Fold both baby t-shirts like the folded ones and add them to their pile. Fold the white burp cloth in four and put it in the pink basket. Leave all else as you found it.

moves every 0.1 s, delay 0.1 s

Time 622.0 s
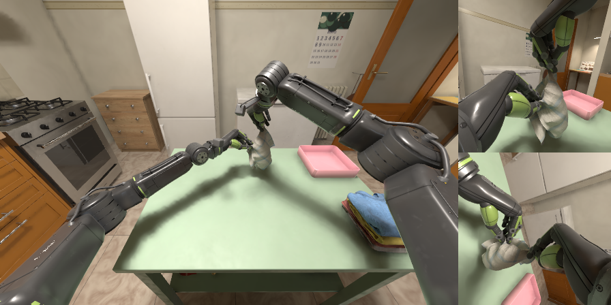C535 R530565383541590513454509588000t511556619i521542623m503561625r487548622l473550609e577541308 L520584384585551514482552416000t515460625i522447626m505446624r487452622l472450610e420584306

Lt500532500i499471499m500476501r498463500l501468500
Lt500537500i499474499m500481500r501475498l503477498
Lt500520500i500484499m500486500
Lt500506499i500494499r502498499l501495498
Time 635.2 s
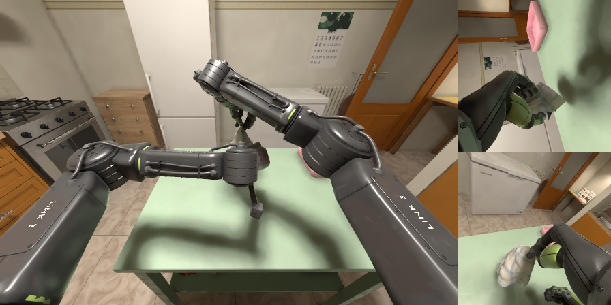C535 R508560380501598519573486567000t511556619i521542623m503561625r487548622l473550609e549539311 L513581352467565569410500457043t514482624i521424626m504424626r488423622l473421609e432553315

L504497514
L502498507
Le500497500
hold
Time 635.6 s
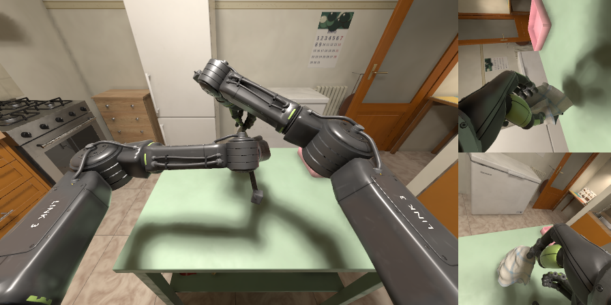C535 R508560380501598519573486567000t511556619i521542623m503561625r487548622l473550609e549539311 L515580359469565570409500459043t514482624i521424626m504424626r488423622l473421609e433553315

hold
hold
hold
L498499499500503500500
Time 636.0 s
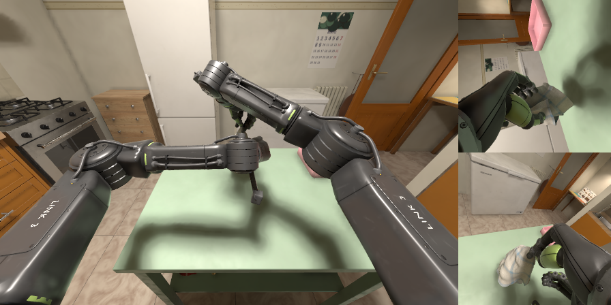C535 R508561380501598519573486567000t511556619i521542623m503561625r487548622l473550609e549540311 L515581359469564570409500459043t514482624i521424626m504424626r488423622l473421609e433552315

L496499499501506500500
L493500500501508500500
L492501501500511500500
L492501502500512500500
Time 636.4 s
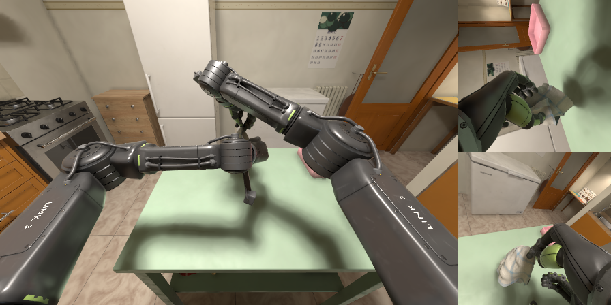C535 R508561380501598519573486567000t511556619i521542623m503561625r487548622l473550609e549540311 L514581359474564572406500466043t514482624i521424626m504424626r488423622l473421609e429553314

L493502504500512500500
L494503505500512500500
L495504505500512500500
L497505506500511500500
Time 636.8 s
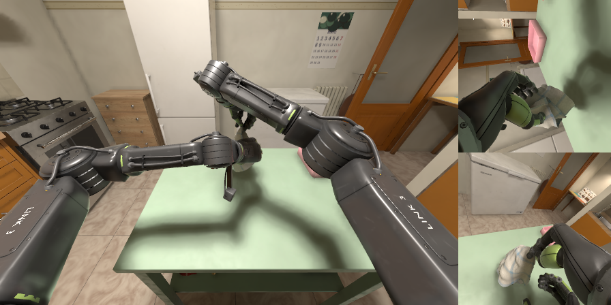C535 R508561380501598519573486567000t511556619i521542623m503562625r487548622l473550609e549540311 L511582361487564576401500483043t514482624i521424626m504424626r488423622l473421609e420555312

L498505507500509500500
L499506509500505500500
L499507509
L500506507
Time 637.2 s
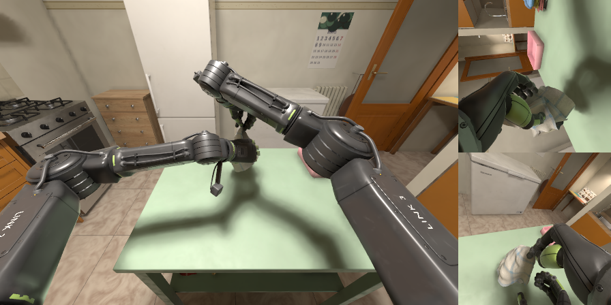C535 R508561380501598519573486567000t511556619i521542623m503561625r487548622l473550609e549540311 L510585365497564577400500496043t514482624i521424626m504424626r488423622l473421609e415556310

L501504505
L501502502
hold
hold
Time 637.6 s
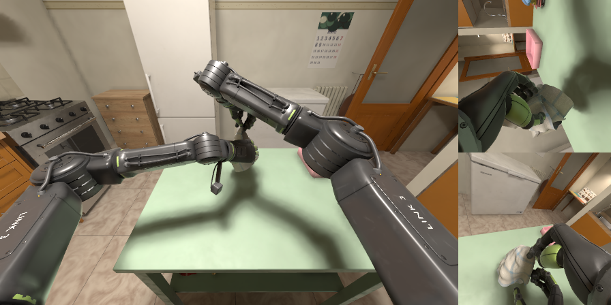C535 R508561380501598519573486567000t511556619i521542623m503561625r487548622l473550609e549540311 L510587367497564577400500496043t514482624i521424626m504424626r488423622l473421609e416557310

hold
L500499503t501495500i500506500m500505500r500505500l500506500
L500500506500501501500
L501500504i500506500m500505500r500505500l500506500
L501499501500500500500t500496500i500506500m500506500r500505500l500505500
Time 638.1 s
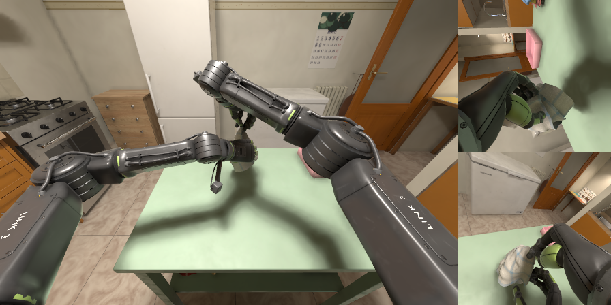C535 R508561380501598519573486567000t511556619i521542623m503561625r487548622l473550609e549540311 L510587369497564577400500497036t515479624i521428626m504427626r488427622l473425609e416557310

Lt500496500i500506500m500506500r500505500l500505500
Li500506500m500506500r500505500l500505500
Lt500496500i500506500m500506500r500505500l500505500
Lt500496500i500506500m500506500r500505500l500505500
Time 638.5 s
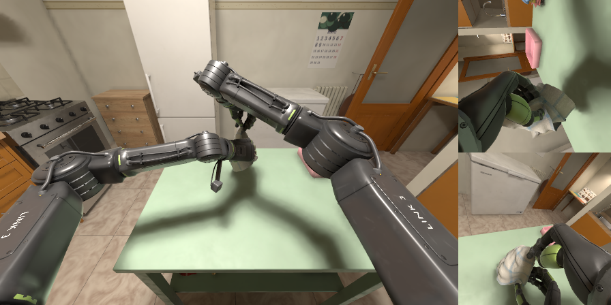C535 R508561380501598519573486567000t511556619i521542623m503561625r487548622l473550609e549540311 L510587369497564577400500497025t515475624i521435626m504434626r488432622l473431609e416557310

Lt500496500i500506500m500506500r500505500l500504500
Lt500495500i500507500m500506500r500505500l500504500
Lt500495500i500507500m500506500r500505500l500504500
Lt500495500i500507500m500506500r500505500l500504500
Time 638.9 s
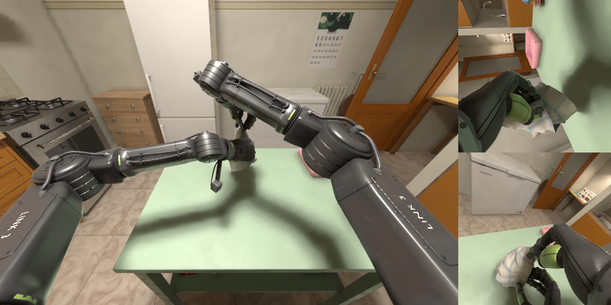C535 R508561380501598519573486567000t511556619i521542623m503561625r487548622l473550609e549540311 L510587369497564577400500497013t515470624i521442626m504441626r488438622l473437609e416557310

Lt500495500i500507499m500506500r500505500l500504500
Lt500495500i500507498m500506499r500505500l500504500
Lt500495500m500506499r500505500l500504500
Lt500495500m500505500r500505500l500504500
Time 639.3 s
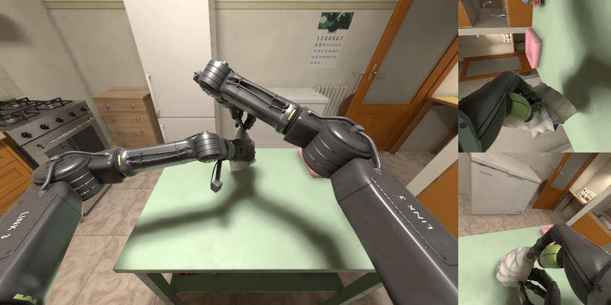C535 R508561380501598519573486567000t511556619i521542623m503561625r487548622l473550609e549540311 L510587369497564577400500497000t515465625i521450625m504448626r488445622l472442609e416557310

Lt500493499r500505500l500504500
Lt500492499r500505500l500504500
Lt500488496i499505498m500504497l500506500
Lt502473488i498514494m501509495
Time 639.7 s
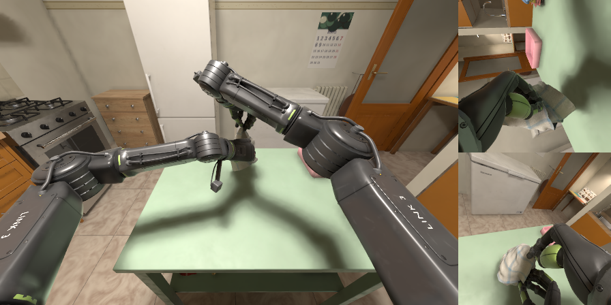C535 R508561380501598519573486567000t511556619i521542623m503562625r487548622l473550609e549540311 L510587369497564577400500497000t515463625i522449626m504451627r488451622l472447609e416557310

Lt505460478i497522489m501513492
Lt506457475i497524488m502514492
hold
Lt505459476
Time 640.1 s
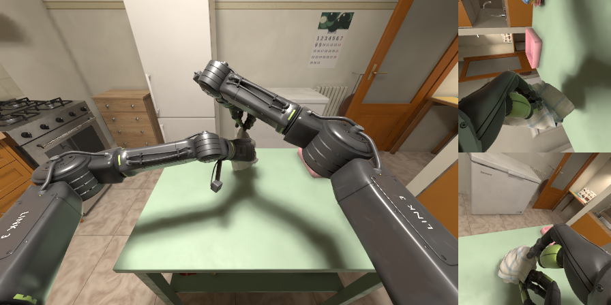C535 R508561380501598519573486567000t511556619i521542622m503561625r487548622l473550609e549540311 L510587369497564577400500497000t516460625i521449626m505452626r488453622l472451609e416557310

Li496526487
R501499499500499500500
R501499499500497500500
R502498499500494500500
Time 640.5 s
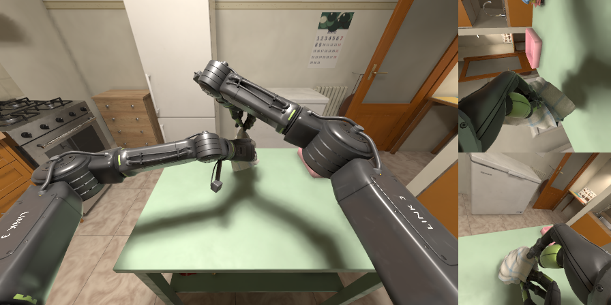C535 R508561380501598519573486567000t511556619i521542622m503561625r487548622l473550609e549540311 L510587369497564577400500497000t516457624i522448626m503452626r488453622l472451609e416557310

R503498500499490500500 L501498499
R504499500499487499500
R504499500499486499500 L501498499
R504498500499487499500 L500497499
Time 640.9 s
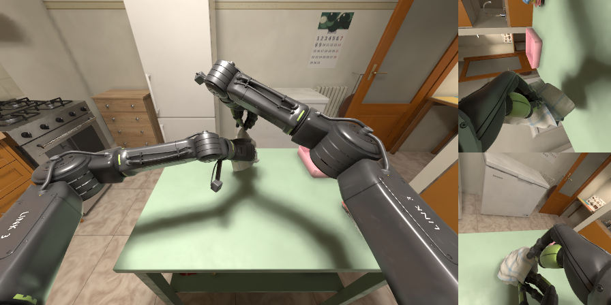C535 R509561381500598518563486576000t511556619i521542622m503561625r487548622l473550609e555541311 L510587369497564577400500497000t515457624i522448626m503452626r488453622l472451609e416557310

R503498500499487500500
R503499500499486500500 L500498499
R503499500499486499500 L501498499
R504499500499487499500
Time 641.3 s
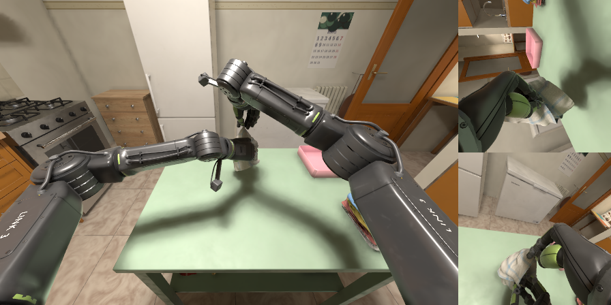C535 R510561381497599516546487588000t511556619i521542622m503561625r487548622l473550609e561542311 L510587369497564577400500497000t515457624i522448626m503452626r488453622l472451609e416557310

R504499500499487499500 L500498499
R503499500499486499500 L500498499
R503499500499486499500
R502499500499487500500 L500498499
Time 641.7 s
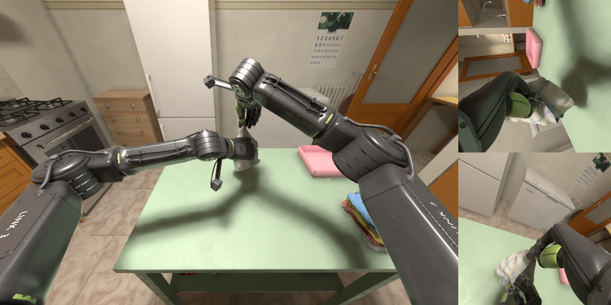C535 R511561382495599513527488595000t511556619i521542622m503561625r487548622l473550609e567544311 L510586369497564577400500497000t515457624i522448626m503452626r488453622l472451609e416556310

R503499500499487499500 L500498499499500500500
R503499499499486499500e512501497 L500498499498501500500
R503499499500486499500 L500497498497501500500
R502499499500487499500 L499497498497501500500
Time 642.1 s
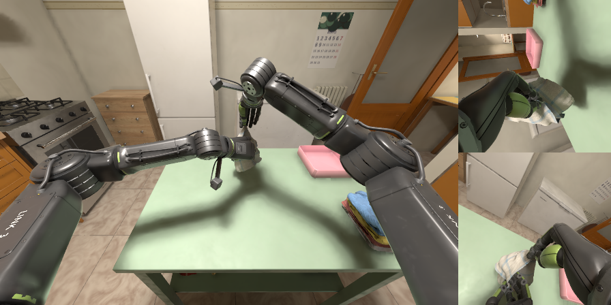C535 R512561382494599510507490599000t511556619i521542622m503561625r487548622l473550609e572545310 L510586369498565576400500497000t515457624i522448626m503452626r488453622l472451609e416556311

R502499499500487499500 L499498497497501500500
R502499499499487499500 L499499497497501500500
R502500499499486499500 L499499497497501500500
R502501500500486499500i497484491 L499498496498501500500
